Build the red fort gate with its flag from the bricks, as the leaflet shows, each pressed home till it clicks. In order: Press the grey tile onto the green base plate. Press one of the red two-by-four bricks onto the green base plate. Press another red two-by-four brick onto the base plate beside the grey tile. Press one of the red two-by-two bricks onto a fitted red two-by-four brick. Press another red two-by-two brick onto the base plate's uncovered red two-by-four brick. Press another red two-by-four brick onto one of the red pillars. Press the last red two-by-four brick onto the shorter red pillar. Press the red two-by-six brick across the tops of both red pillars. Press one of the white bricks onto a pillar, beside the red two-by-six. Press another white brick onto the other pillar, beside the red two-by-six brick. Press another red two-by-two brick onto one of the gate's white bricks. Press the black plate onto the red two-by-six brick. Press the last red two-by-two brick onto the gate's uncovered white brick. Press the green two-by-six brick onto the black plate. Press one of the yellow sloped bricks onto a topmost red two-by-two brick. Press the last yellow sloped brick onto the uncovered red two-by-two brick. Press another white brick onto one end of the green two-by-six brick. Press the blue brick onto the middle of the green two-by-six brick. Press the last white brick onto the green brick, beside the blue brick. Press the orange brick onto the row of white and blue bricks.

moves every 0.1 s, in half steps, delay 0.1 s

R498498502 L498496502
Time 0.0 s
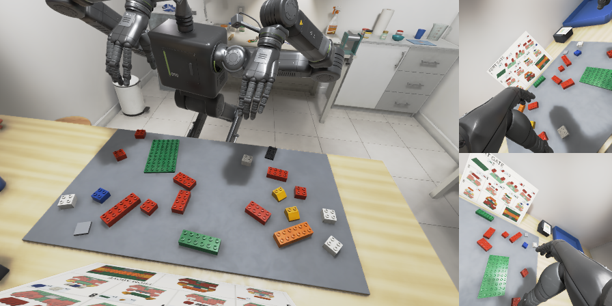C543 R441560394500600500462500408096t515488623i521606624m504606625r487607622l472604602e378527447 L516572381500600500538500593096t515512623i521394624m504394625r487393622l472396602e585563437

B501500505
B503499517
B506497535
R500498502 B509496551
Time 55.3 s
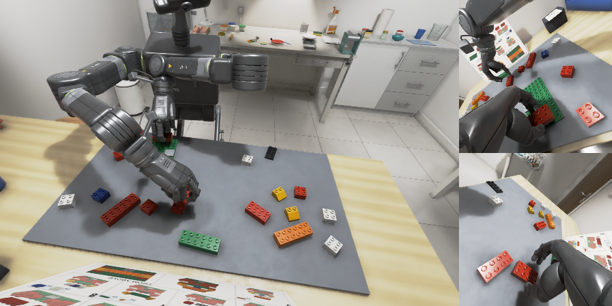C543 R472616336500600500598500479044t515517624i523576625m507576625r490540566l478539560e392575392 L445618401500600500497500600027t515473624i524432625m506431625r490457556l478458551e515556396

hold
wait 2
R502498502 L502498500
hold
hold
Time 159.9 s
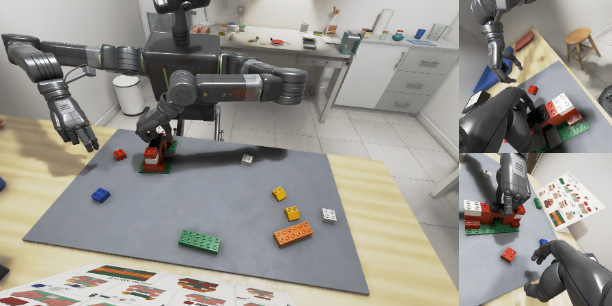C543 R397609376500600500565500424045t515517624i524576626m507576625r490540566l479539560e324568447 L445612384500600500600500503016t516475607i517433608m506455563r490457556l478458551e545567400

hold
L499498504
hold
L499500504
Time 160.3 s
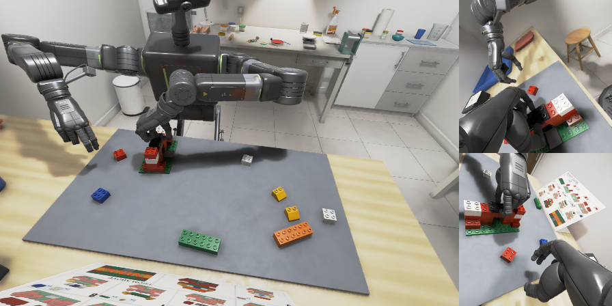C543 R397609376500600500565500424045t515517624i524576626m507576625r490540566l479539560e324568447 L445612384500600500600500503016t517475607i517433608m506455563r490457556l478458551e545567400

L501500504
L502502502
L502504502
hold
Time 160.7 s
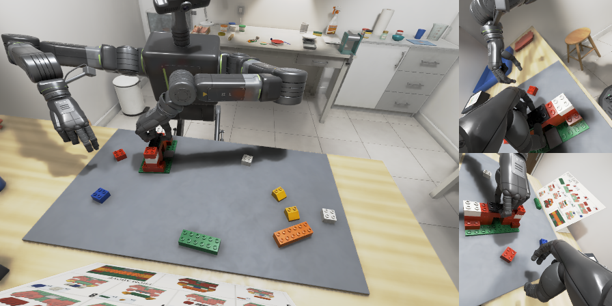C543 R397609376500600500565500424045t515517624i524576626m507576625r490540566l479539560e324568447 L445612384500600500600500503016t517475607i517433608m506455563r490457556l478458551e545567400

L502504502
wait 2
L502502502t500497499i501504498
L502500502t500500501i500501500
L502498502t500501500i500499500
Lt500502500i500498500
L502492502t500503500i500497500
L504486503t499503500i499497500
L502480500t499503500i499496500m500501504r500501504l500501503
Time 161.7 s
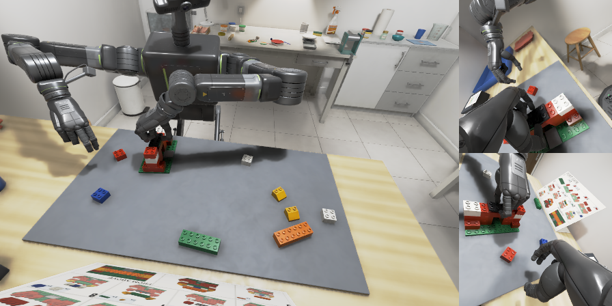C543 R397609376500600500565500424045t515517624i524576626m507576625r490540566l479539560e324568447 L445612384500600500600500503019t517477607i517431608m506455563r490457556l478458551e545567400

L502482500t500496500i500503500m500501511r500503510l501503509
L502488500i501505500m500501510
L504494499i501505500r500501506
L505498497498502500500t501497500i501505500
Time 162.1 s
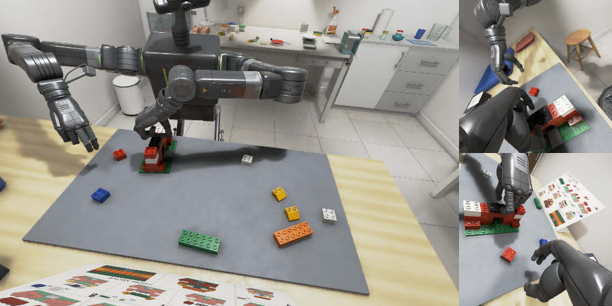C543 R397609376500600500565500424045t515517624i524576626m507576625r490540566l479539560e324568447 L445609384500600500600500503017t516476607i517432608m506457573r490460564l479461558e545566400

Li501505500
L502498500t500498499i500505500
Lt500497499i500505500
Lt500496500i500505500
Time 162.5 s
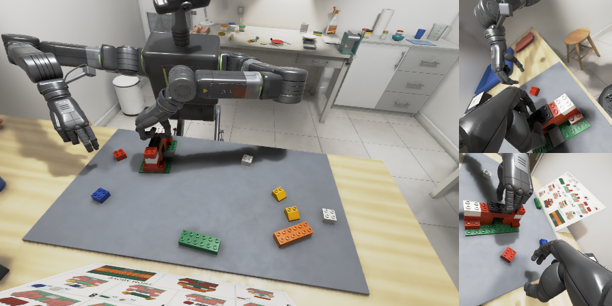C543 R397609376500600500565500424045t515517624i524576626m507576625r490540566l479539560e324568447 L445609384500600500600500502011t517473607i518438608m506457574r490460566l479461560e545566400

Lt501496500i501505500
Lt501496500i501505500
Lt500496500i500505500
Lt500496500i501505500
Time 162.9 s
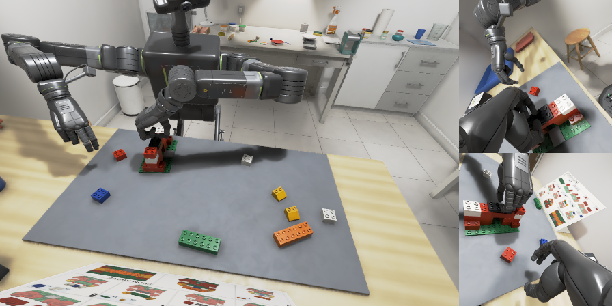C543 R397609376500600500565500424045t515517624i524576626m507576625r490540566l479539560e324568447 L445609384500600500600500502003t518468607i519444608m506457574r490460566l479461560e545566400

L502500502t500496500
L502504502i500503499
L502508502t500497499
L502514500t500496500
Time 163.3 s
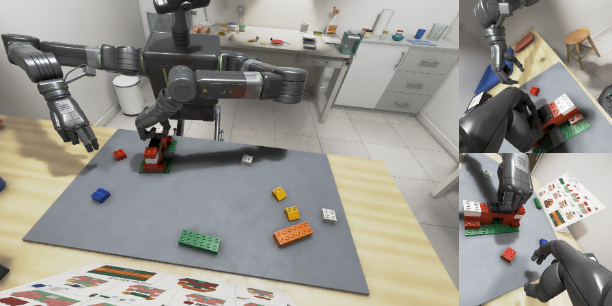C543 R397609376500600500565500424045t515517624i524576626m507576625r490540566l479539560e324568447 L445610384500600500600500502000t518463607i519449608m506457574r490460566l479461560e545566400

L502520500t500496500e500508498
L504528501t500496500e500508498
L504536501e502512498
L504536501502500502500
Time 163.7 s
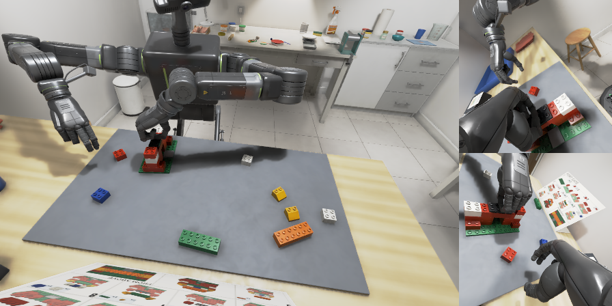C543 R397609376500600500565500424045t515517624i524576626m507576625r490540566l479539560e324568447 L445611384499600499600501503000t518460606i519449606m506457574r490460566l479461560e545567400

L506538503501500504500
L506538501501502508500
hold
L504536503501500490500t500499500i500501501
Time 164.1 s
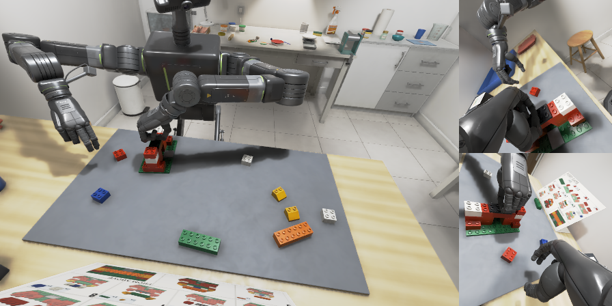C543 R397609377500600500565500424045t515517624i524576626m507576625r490540566l479539560e324568447 L445611384494600499600506503000t518460604i520449605m506457574r490460566l479461560e547569401

L502536502501500478500t501491495i502509496m500500497r500500498l500499498
L502536502501500478500t502483490i503515491r500500497l501500497
Lt503480488i504517490m500500497r500500497l501500497
Lm500500497r500500497l501500497
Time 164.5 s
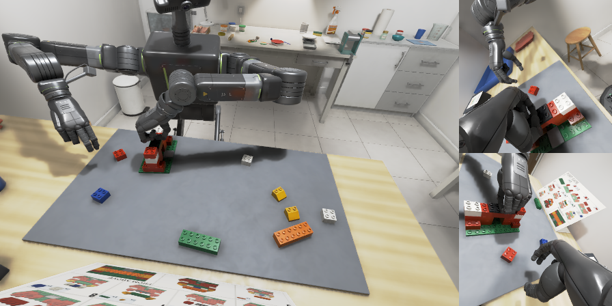C543 R397609376500600500565500424045t515517624i524576626m507576625r490540566l479539560e324568447 L445612383501600499600499503000t519461603i520449603m506456572r490460564l479461558e544567400

Lm500500497r500500497
Lm500500497r500500497l500500498
L506528503m500500497r500500497l500500498
L506518503m500500497r500499497l500499498
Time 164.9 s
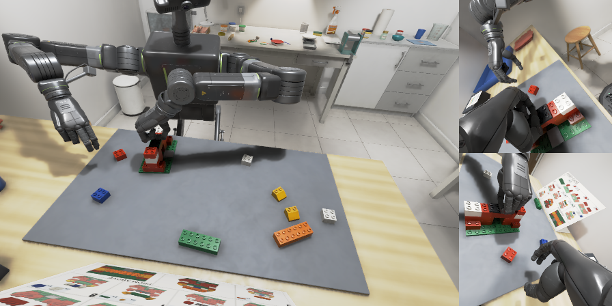C543 R397609376500600500565500424045t515517624i524576626m507576625r490540566l479539560e324568447 L445612383501600499600499503000t519460603i520450604m507456568r490460561l479461555e544567400

L506510503t502481490i503515491m500500497r500499497l500499498
L506500503501502496500t501485493i502512494m500500497r500499497l500499498
L504488503t501489494i502508495m500500499r500500499l500500499
L504474503t499503499i499495499m500500504r500500502l500500502e497480504
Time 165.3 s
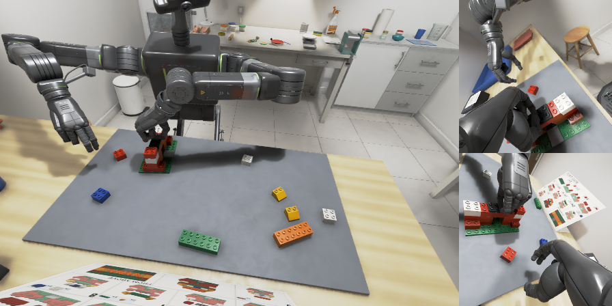C543 R397609376500600500565500424045t515517624i524576626m507576625r490540566l479539560e324568447 L445611383503600500600497503000t518459605i520449606m507456564r490459557l479460552e544566400

L503464505t498517502i498480502m500500508r500501506l501501505
L503468505t498521502i497476503m500501508l500501504
L502474502t499518502i498481502m500500502
L500478500t500509500i499492500m499500503r500500502l500500502
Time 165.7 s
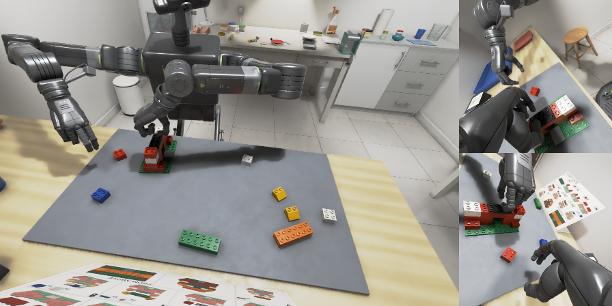C543 R397609376500600500565500424045t515517624i524576626m507576625r490540566l479539560e324568447 L446606384504600500600496502014t517473606i517432608m507457571r490460562l479461556e543563400

L502482500t500504500r500500502
Lr500500502l501500502
R502498502 L502496502r500500502
Ll500500502
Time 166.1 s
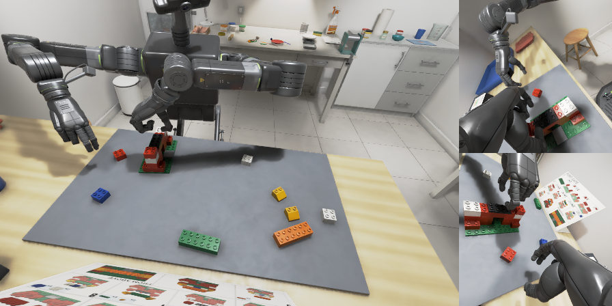C543 R397609376500600500565500424045t515517624i524576626m507576625r490540566l479539560e324568447 L445603384504600500600496502027t516482606i516424608m506457574r490460564l479461558e543561401

Lt500499500i500501500r500499501l500500501
hold
Lt501501504i500497506m500500504
Lt503509512i501488514m499495522
Lt501519516i502477515m499471543
Lt498526512i506477509m501448543
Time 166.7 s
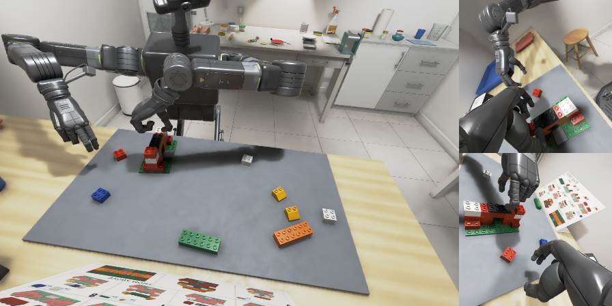C543 R397609376500600500565500424045t515517624i524576626m507576625r490540566l479539560e324568447 L445603384504600500600496502032t518485612i516418616m505457583r490460566l479461559e543561401

Lt498519505i504489503m501450525
Lt498511499i504495499m501466506
Lm501484500
Li502497499
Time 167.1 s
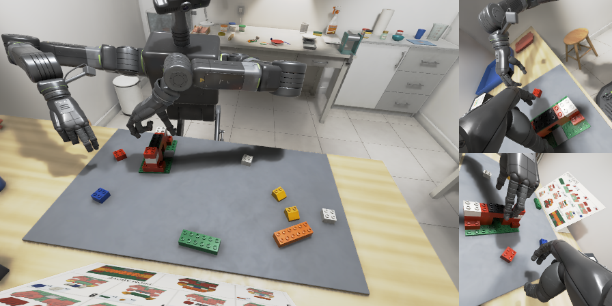C543 R397609376500600500565500424045t515517624i524576626m507576625r490540566l479539560e324568447 L445603384504600500600496502096t516511623i522397625m506401626r490460566l479461559e543561401

R504500503 L504496501500498500500t499495501i501501500m500503500
R517508507 L509480491500494500500t500489502i501506500m500511500
R537516511 L515464478500488500500t500485501i500509500m500511500
R558522516 L528462458500478502500t500487500i500507499m500511500
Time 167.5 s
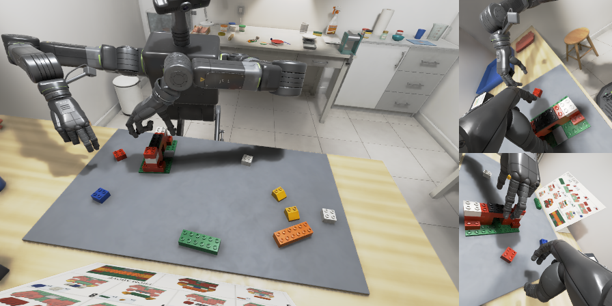C543 R398610376500600500565500424045t515517624i524576626m507576625r490540566l479539560e324568447 L446602383504600500600496504091t515507624i524401626m507400626r490460566l479461559e543561401

R572526520e522478461 L539470439500468502500t500490500i500508499m500512500e520484515
R568526520498500500500 L549484424500460502500t500489500i500510500m500512500e520486515
R550522515 L552492419500456500500t500494500i500511500m500512500
R527512510 L553502415498454500500t500496500i500510500m500505500
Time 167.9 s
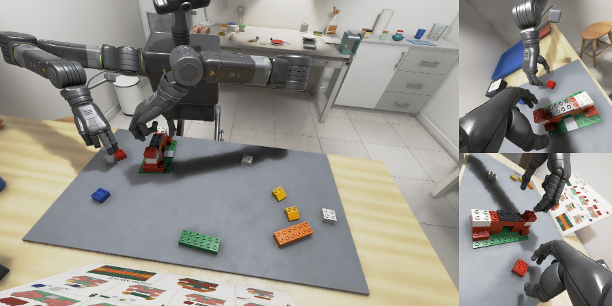C543 R410615379500600500565500424045t515517624i524576626m507576625r490540566l479539560e328564440 L452596371503600501597497524061t515491625i523413625m506416626r490460566l479461559e546558403

L553510413498454500500t500497500i500504500m500504500
L553516413498456502500t500497500i500503500e508502503
L555522413498454502500t500496500
L555526413498454502500i500503499m500503499
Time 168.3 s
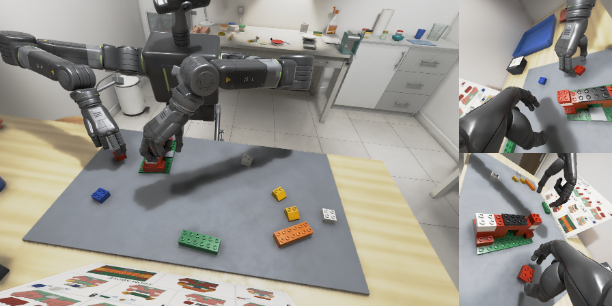C543 R414617380500600500565500424045t515517624i524576626m507576625r490540566l479539560e329564438 L462598353502600502585497553048t515486625i523422626m506423626r490460566l479461559e549558405

L555530413498454500500t500490499i500506499m500506499r500500498l500500498
L553534415498456500500t500499500i501500500m499500500r499500500l501500500
L553536415498454500500m500498500r500500501l500500501e482508487
L553536415498454500500i500497500l500500501e476506486
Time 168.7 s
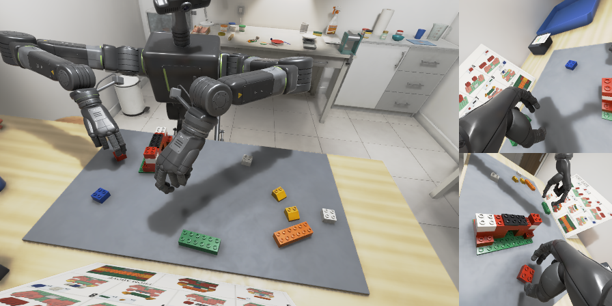C543 R414617380500600500565500424045t515517624i524576626m507576625r490540566l479539560e329564438 L473604335501600502564498577037t515479624i524427625m506427625r490460565l479461558e548560404

L553534415498454500500
L548532422498458500500
L542534429498462500500
L532528446496472499500
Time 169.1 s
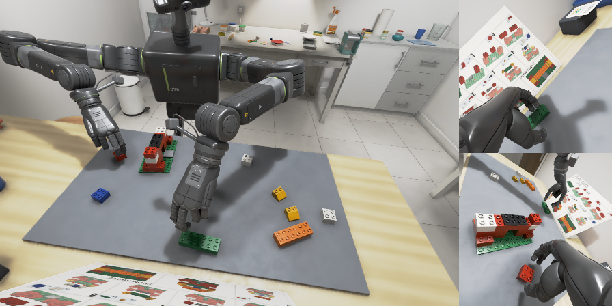C543 R414617380500600500565500424045t515517624i524576626m507576625r490540566l479539560e329564438 L483612318501600502537498593044t515482625i524424625m506424625r490460566l479461560e543562400

L523524467496482499500
R502498502 L512514486498492500500
hold
hold
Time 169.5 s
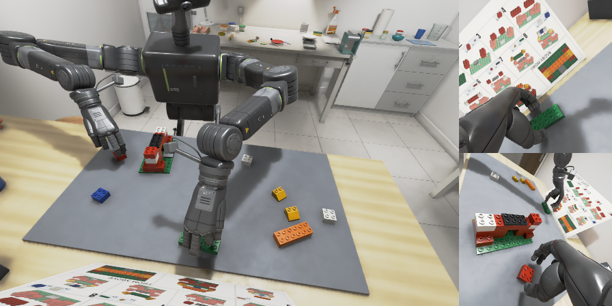C543 R414617380500600500565500424045t515517624i524576626m507576625r490540566l479539560e329564438 L488617309501600500523499597044t515482625i524424625m506424625r490460566l479461560e539566398

hold
hold
hold
L500496502
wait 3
R500508502 L499508504
R500518500500502500500 L499520504
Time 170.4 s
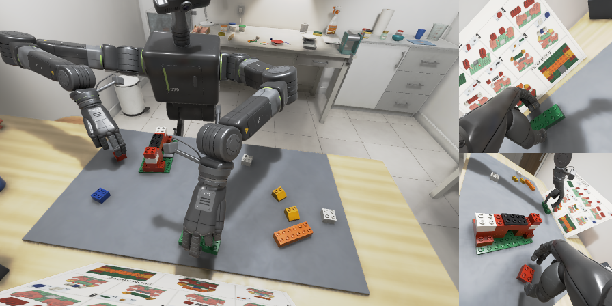C543 R414617380500600500565500424045t515517624i524576626m507576625r490540566l479539560e329564438 L488617309501600500523500597044t515482625i524424625m506424625r490460566l479461560e539566398

R500526500 L500528502
R502524500t500503500i500497500m500498500 L502526502t500496500i500502501m500502501e498508498
R502520502t500505500i500495500m500492500 L502520502t500494500i500507501m500504501
R502512502t500505500i500495500m500496500 L502512502t500494500i500507500m500505500
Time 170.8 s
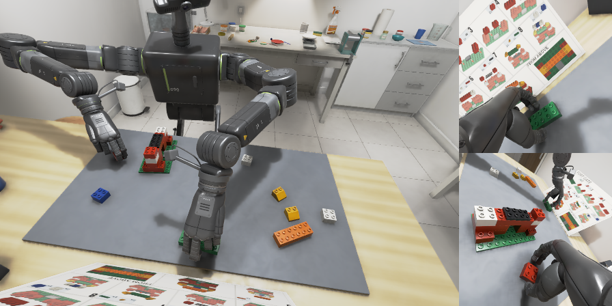C543 R414622380500600500565500424042t515518625i524575626m507575625r490540566l479539560e329566437 L487622309501600500523500597041t515480625i524425626m506425626r490460566l479461560e539568397

Rt500505500i500495500m500495500 Lt500495500i500507500m500506500
Rt500504500i500495500m500496500 Lt500499500i500502500m500501500
R500498502t500505500i500496500 Lt501490497i499506498m500505498r500500499l500500499
Rt501507498i500496499m500497499r500500499l500500499 Lt502477493i499512497m499510496r500500497l501500497
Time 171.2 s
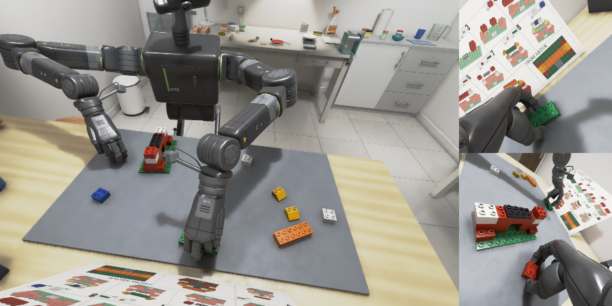C543 R414623380500600500565500424030t515523625i524568626m507568625r490540566l479539560e329566437 L487623309501600500523500597030t515476625i524431626m506430626r490460566l479461560e539568397

Rt502519494i499491497m499492497r500500497l500501498 Lt503471490i498515496m499513495
R502496502t503527491i498487496m499488495l501500497 L500494502t502474491r500500497l501499497
R502482502t502524493m499489496r500500497l501501497 L502476502i498515495r500500497
R504464503500498500500m500488496r500500497 L502456502t502477492i499514496m500511496l500500498
